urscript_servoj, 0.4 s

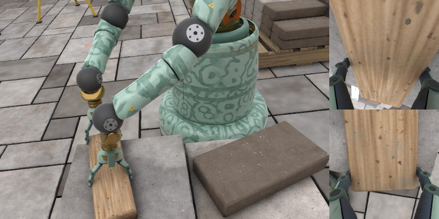R joints 60 6 -57 53 43 -57 60, 520 15 336, 19 29 -94, 90 -42 5, 82, tips 0 -48 96, 0 45 97. L joints 68 8 -49 30 31 -55 -3, 585 149 329, 26 7 -96, -88 42 -21, 83, tips 0 48 96, 0 -48 96. Torso joints 25. Camera 703 532 829, -49 -61 -62, -73 68 -8
servoj([1.0486, 0.1009, -0.9989, 0.9286, 0.7576, -0.9871, 1.0552]) # right
rq_move(4) # right
set_thumb([0.000, -0.048, 0.096]) # right
set_index([0.000, 0.045, 0.097]) # right
servoj([1.1827, 0.1320, -0.8509, 0.5311, 0.5339, -0.9536, -0.0478]) # left
rq_move(0) # left
set_thumb([0.000, 0.048, 0.096]) # left
set_index([0.000, -0.048, 0.096]) # left
set_torso([0.025])

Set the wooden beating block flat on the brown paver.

servoj([1.0709, 0.1620, -1.0316, 1.0749, 0.7709, -1.0644, 1.1394]) # right
rq_move(49) # right
set_thumb([0.000, 0.004, 0.089]) # right
set_index([0.000, -0.024, 0.066]) # right
servoj([1.1498, 0.2199, -0.8495, 0.7739, 0.5228, -1.0960, 0.0199]) # left
rq_move(43) # left
set_thumb([0.000, -0.001, 0.092]) # left
set_index([0.000, 0.022, 0.065]) # left
